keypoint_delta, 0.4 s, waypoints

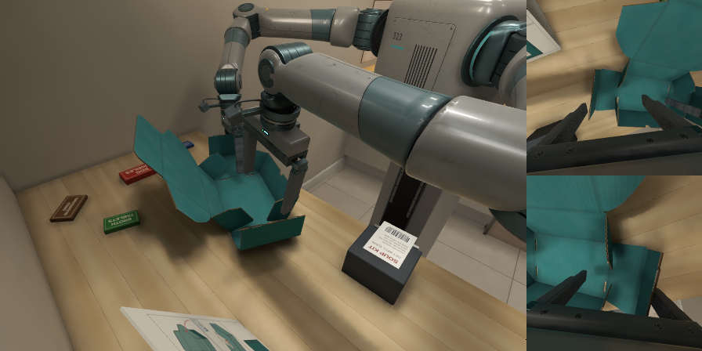R -84 482 762, 6 98 -20, -31 21 93, 128. L 15 353 462, -9 98 15, -60 -17 78, 128. Base. Camera 1405, 1 57 82, 100 -2 0

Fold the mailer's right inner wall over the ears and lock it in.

R500500500500501500500501500 L495504515460507451539495522 B500500500
